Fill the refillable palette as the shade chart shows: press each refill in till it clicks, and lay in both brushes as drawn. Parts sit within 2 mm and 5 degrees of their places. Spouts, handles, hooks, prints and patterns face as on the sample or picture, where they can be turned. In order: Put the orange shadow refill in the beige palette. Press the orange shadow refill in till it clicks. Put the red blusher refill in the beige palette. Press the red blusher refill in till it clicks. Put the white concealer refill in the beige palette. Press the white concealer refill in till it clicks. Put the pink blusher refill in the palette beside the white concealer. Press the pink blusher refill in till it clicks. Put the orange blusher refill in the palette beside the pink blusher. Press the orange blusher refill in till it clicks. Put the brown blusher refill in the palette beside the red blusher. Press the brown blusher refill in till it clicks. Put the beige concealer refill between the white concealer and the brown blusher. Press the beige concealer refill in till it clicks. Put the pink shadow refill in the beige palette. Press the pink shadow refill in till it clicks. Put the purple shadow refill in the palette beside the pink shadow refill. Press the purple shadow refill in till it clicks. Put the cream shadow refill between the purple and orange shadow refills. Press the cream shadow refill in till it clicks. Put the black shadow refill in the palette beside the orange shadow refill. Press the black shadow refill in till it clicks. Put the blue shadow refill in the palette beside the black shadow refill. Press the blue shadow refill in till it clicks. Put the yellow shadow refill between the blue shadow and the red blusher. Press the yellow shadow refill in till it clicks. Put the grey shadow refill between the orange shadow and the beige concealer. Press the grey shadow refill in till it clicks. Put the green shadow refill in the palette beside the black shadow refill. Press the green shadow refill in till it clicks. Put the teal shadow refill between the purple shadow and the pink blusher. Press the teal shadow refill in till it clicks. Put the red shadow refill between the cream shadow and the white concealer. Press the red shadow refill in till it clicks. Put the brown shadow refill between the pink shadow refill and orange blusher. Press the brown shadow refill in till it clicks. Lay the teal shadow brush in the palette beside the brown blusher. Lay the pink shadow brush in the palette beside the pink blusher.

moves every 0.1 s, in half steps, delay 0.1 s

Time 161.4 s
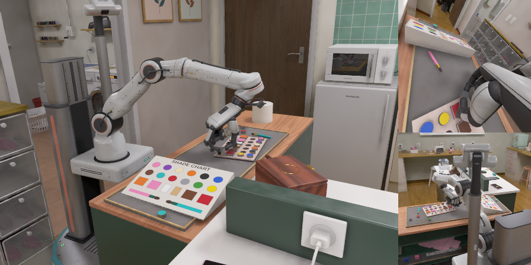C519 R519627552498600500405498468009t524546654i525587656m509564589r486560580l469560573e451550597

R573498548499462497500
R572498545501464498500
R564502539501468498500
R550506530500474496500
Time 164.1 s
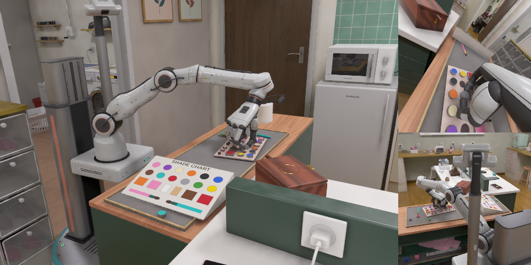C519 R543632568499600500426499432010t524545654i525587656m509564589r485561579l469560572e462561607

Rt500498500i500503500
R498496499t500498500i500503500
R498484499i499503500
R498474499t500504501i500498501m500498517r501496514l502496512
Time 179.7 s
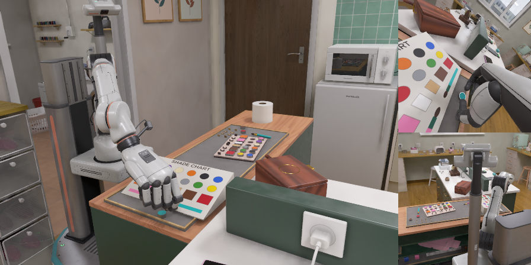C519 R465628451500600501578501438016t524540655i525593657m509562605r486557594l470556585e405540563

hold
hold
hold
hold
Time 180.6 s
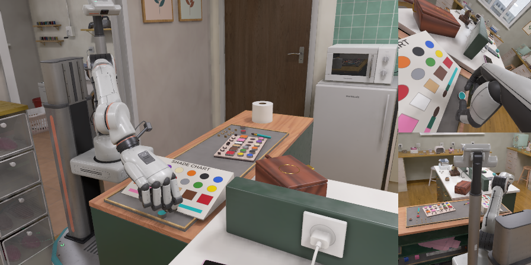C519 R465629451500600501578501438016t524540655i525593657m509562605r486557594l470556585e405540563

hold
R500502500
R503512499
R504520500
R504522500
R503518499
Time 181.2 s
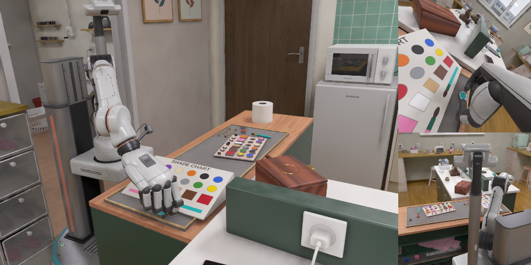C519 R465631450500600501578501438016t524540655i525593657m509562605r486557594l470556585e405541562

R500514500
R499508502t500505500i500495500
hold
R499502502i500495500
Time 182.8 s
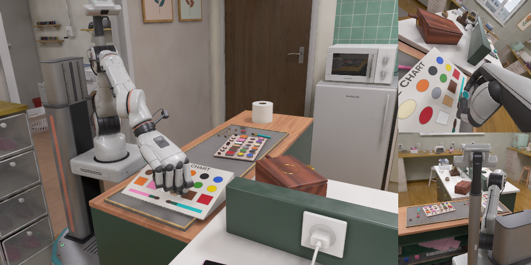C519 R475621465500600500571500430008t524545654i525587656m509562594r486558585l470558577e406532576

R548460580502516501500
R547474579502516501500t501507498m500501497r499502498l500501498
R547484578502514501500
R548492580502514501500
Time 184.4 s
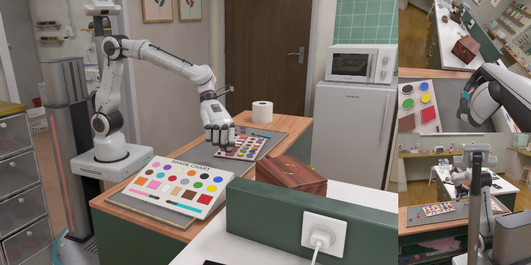C519 R518620533499600500532500405009t524545654i525587656m509564589r486561580l469559573e413525604

R547526578503514499500
R546522577501514498500
R547514578500514500500
R547510578502514501500
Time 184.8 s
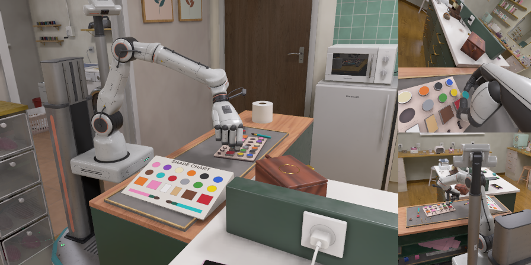C519 R529626550499600500521500402009t524545654i525587656m509564589r486561580l469559573e422528607

R547504578503514499500
R547500579503514499500
R545498579502514501500
R545502574502514501500
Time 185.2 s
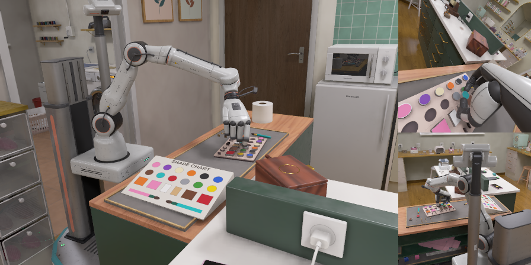C519 R540627568499600500510500400009t524545654i525587656m509564589r486561580l469559573e433533611

R544506571502514501500
R534508558501510498500
R521506539501506498500
R511502519503504499500
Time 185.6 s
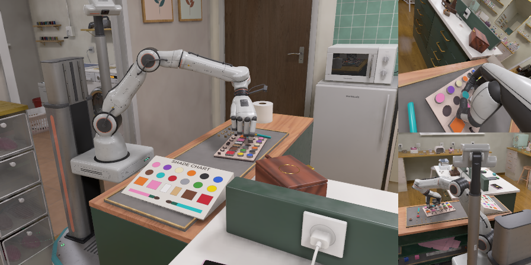C519 R549628583499600499499499400009t524545654i525587656m509564589r486561580l469559573e444540616

R504500506
hold
Rt502506498
hold
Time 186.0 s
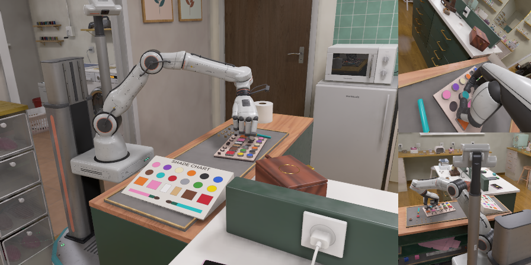C519 R551629586499600500497500400009t524545654i525587656m509564589r486561580l469559573e446542617

hold
hold
R497498496
R495498496
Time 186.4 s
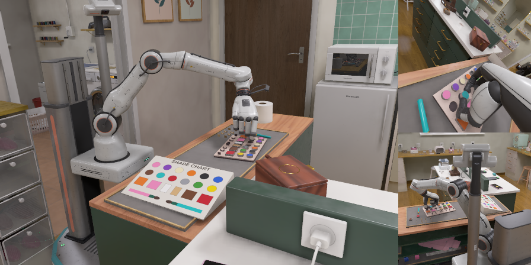C519 R551629586499600501497501400009t525545654i525586656m509564589r486561580l469559573e446542617

hold
hold
hold
R498502499
R497508496
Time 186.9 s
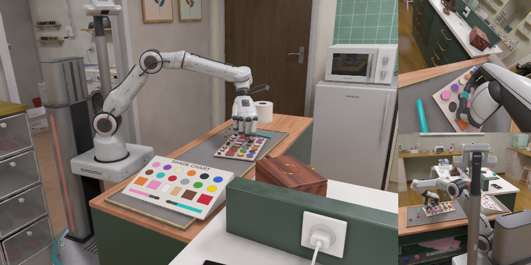C519 R551629586499600501497501400009t525545654i525586656m509564589r486561580l469559573e445542617

R497510496
R496510498t501505499i501495498
R497508501t500502499i500498499
R497506501t500499500i500501500
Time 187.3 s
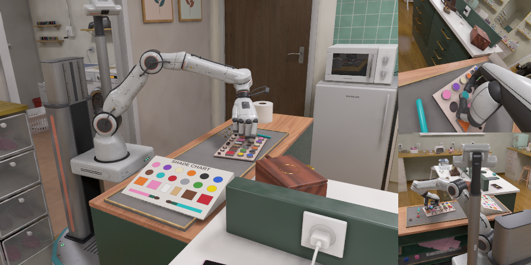C519 R550632585499600501497501400009t525545654i525587656m509564589r486561580l469559573e446542617

Rt500499500i500501500
Rt500498500i500502500
Rt500498500i500503500
R498496499t500497500i499503500
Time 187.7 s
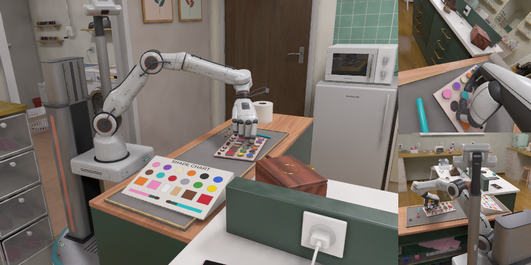C519 R550632585499600500497500400012t525543654i525588656m509564589r486561580l469559573e446542617

R498486499i499503500
R496474498t500505500i500498500m500498516r500496514l501496512
R496474498t500507500i501495500
R498484499
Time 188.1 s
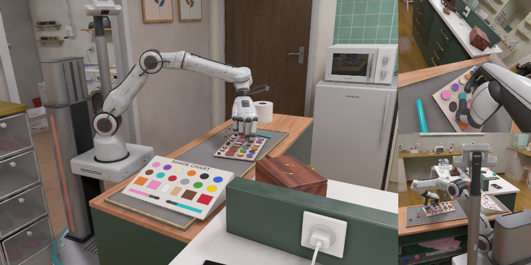C519 R550629585499600501497501400011t525543655i525590656m509562598r486558587l469556579e445542617

R498492499i501495500
Ri500495500
Rt499501500i500495500
R498500499t499503500i500495500
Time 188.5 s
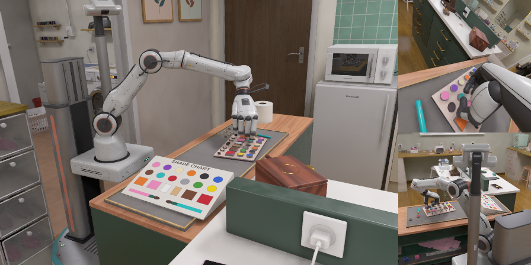C519 R550628585499600501497501400004t525548655i526583657m509562605r486557594l469555584e445541617

Rt500504500i501495500
R498502499t500504500i500495500
R498504499t500504500i500495500
R498506499t500504500i500495500
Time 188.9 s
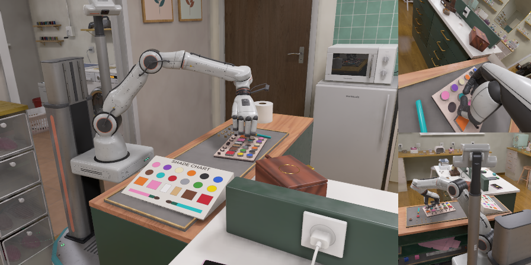C519 R550628585499600501497501400000t524552655i526578657m509562605r486557594l469555584e445541617

R496508498t500504500
R496510498t500504500
R498514499t500504500
R497518501t500500499i500499500
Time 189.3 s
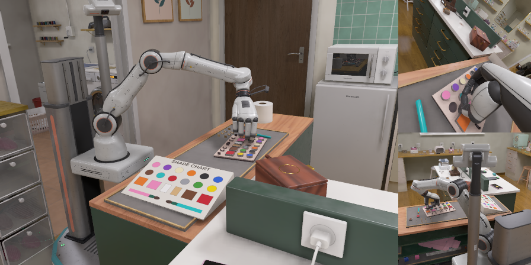C519 R551630585500600500498500400000t524556655i526574657m509562605r486557594l469555584e445542617

R496522500t501502498i501496498m500500499r500500499l501500499
R497528501t501505497i501494497m500499495r500500496l501501496
R496526503t501507498i501493498
Rm500500495r500500496l501501496
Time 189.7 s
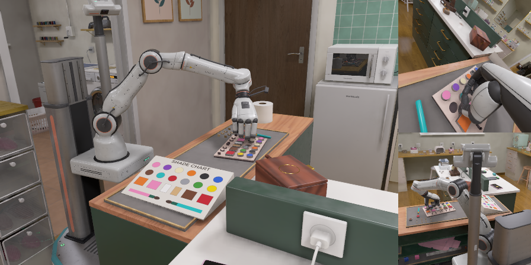C519 R551631585501600500497500400000t524556652i527573654m509561602r486557591l470556582e445542617

R496524503m500500495r500500496l501501496
Rr500501496
Rm500500496r500501496l500501497
R496518503m500500496r500501496l500501497
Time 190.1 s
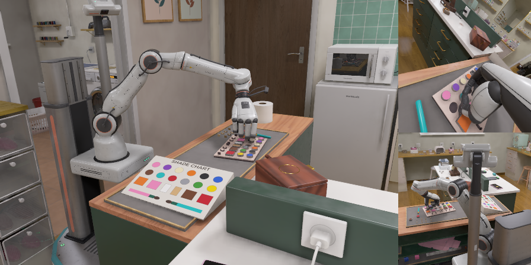C519 R551631585501600500497500400000t524556653i527573654m509561596r486558586l470557578e445542617

R496508503
R496496503t501501500i500501500m500500501r500500501l501499501
R496486505t500491501i498512501m499501505r500499506l501497504
R495482515499498502500t500484503i498519501m499500506r500499505l501498508
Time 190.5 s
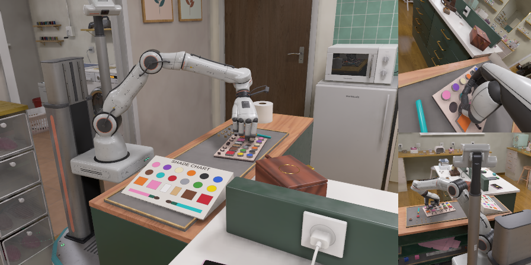C519 R551630585500600501497501400000t524556654i527574656m510561594r486558584l470557576e445542617

R494482531500494500500t500485502i498516501l500499507
R493490557500490500500i499509501m500500503r500500503
R492496582500486500500i499503500m500500503l500500502
R492498598500484500500t500499499m500500506r500500503
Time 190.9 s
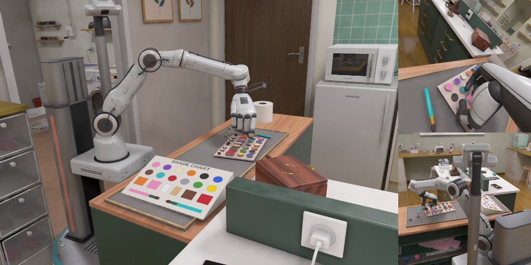C519 R550628595499600500503500400015t524541656i525592657m509562600r486557590l470555584e443540619

R491498600500482500500t500500499m500500503r499500503
R492500598500484500500m500501503
R490502591502484501500
R493502567502488501500r500500501
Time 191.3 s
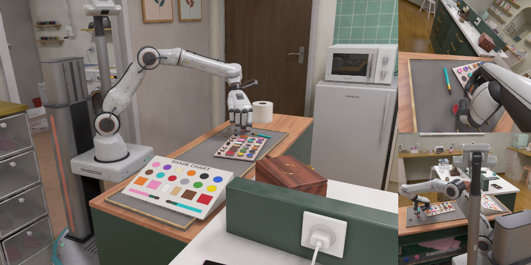C519 R548628616499600499515499401016t524540655i524593657m509562604r486557593l470555584e440538626

R495500539503492499500m500500501
R497500516
hold
R498498499
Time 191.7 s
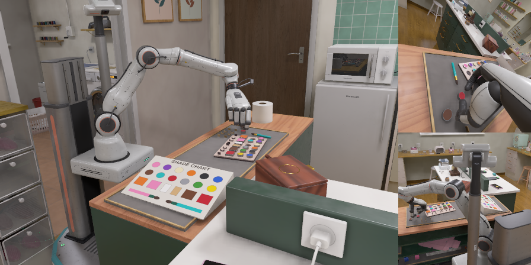C519 R548629624499600500521500402016t524540655i524593657m509562605r486557594l470555584e439538630

R498498499500500500500
hold
hold
R497506496
R499516493
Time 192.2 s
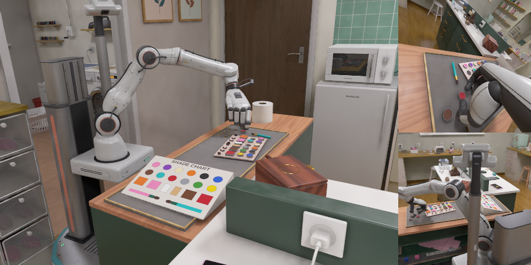C519 R548629624499600500521500402016t524540655i524593657m509562605r486557594l470555584e439538630

R500522491
R499522493
R497516496
R498510499t500503500i500497500
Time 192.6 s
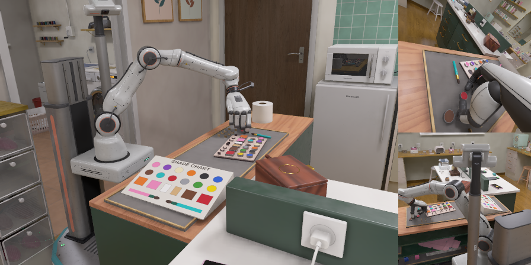C519 R548633623499600500520500402016t524540655i524593657m509562605r486557594l470555584e440539629

R498506499t500505500i501495500
Ri501495500
Rt500503500i501495500
Ri500495500
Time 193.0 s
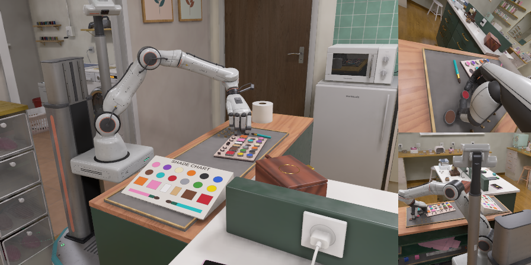C519 R548635622499600500520500402010t524544655i525590657m509562605r486557594l470555584e441539629

Rt500498499i500499499
Rt500501498i500497498m500500498r500501498l500500498
R497496501t501504497i501494497m500499495r500500496l501500496
R496488498t501506498r500500496l501501496
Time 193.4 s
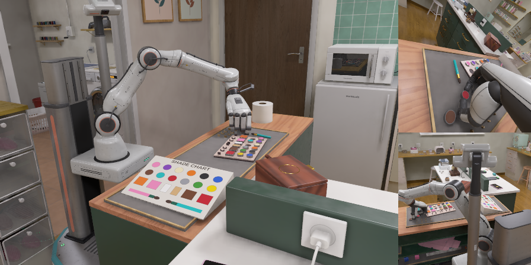C519 R548635623499600500520500402010t524544654i525589656m509562605r486557593l470555584e441539629

R497478488t501506498i501494498m500500495r500500496l501501496
R497472470500502500500t501506499m500500495r500500496l501501496
R498470444r500501496
R496472423500502500500t501506498i501494498m500500496r500501496l500501497
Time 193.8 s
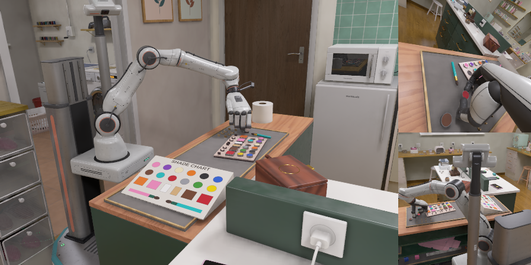C519 R548631620499600500520500402008t525545653i525587655m509561598r486557588l470557579e439538628

R494480409500504500500t500507498m500500496r500501496l500501497
R494490404500504500500
R495494403500504500500m500501496r500501496l500501497
R495496403
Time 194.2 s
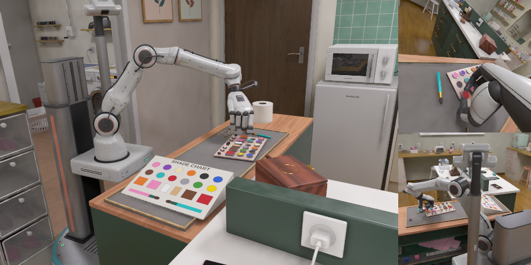C519 R547628601499600500518501402007t524545654i525587656m509561593r486558583l470558575e437536621

R495498407498504499500
R495498416i501493498m500502498r499502499l500501499
R496500438498502499500
R496502461
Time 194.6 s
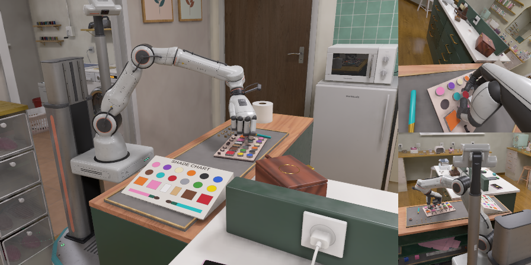C519 R547628581499600501516501401008t524545654i525587656m509563590r486559580l469559573e437535615

R500504482
R498504495
R497502501
R497500501
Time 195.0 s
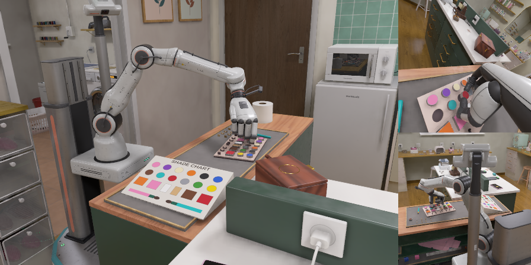C519 R547629576499600501515501401009t524545654i525587656m509564589r486560580l469559572e438536613

hold
hold
hold
R496502498
R496508498
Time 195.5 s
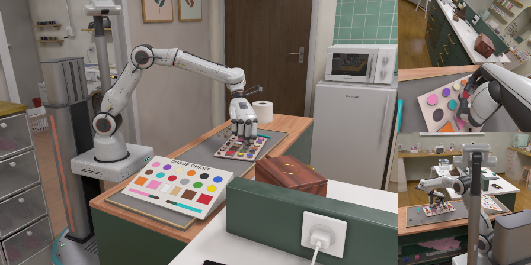C519 R547629576499600500515500401009t524545654i525587656m509564589r486560580l469559572e438536613

R496510498
R496510500t501505499i501495498r500501499
R497506501t500502499i500498499
R498504499t500499500i500501500r500499500
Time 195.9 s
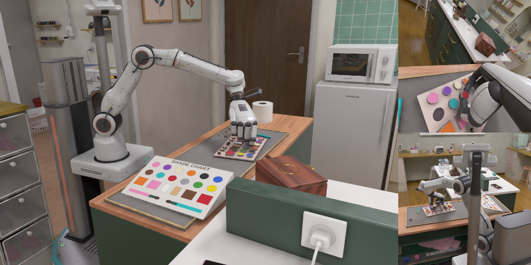C519 R546632576499600500515500401009t524545654i525587656m509564589r486561580l469559572e438536613

Rt500499500i500501500r500499500
Rt500498500i500502500
Rt500497500i500502500
R498498499t500497500i500503500
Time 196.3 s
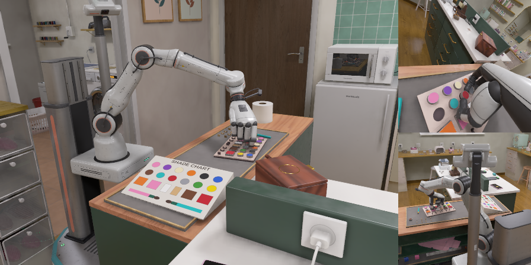C519 R546632576499600500515500401012t524544654i525589657m509564589r486560580l469559572e438536613

R498488499t500497500
R497476501t500504501i500497500m500498517r500497514l501496513
R497474501t500506501i500495500
R498484499i500495500
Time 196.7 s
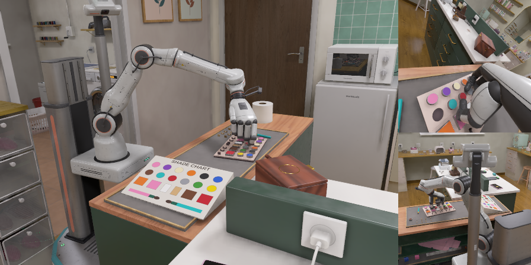C519 R546629576499600500515500401011t524543654i525589657m509562598r486557587l469556579e437536613

Rt501504500i501495500
R496496498i501495500
R496498498t500502500i500495500
Rt500503500i500495500
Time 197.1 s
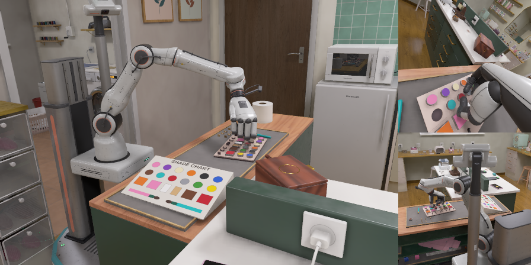C519 R546628576499600500515500401003t525549655i526583657m509562606r486557594l469555585e437535613

R498502499t500503500i501495500
R498502499t500504500i501494500
R496504498t500504500i501494500
R496506498t500504500
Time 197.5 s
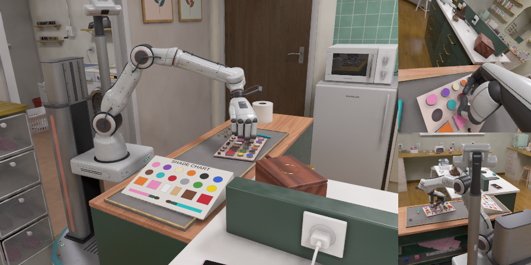C519 R546628576499600500515500401000t525552655i527577657m509562606r486557594l469555585e437535613

R498508499t500504500
R497510501t500504500
R497514501t500501499i500499499
R497518501t500502498i500497498m500500499r500501499l501500499
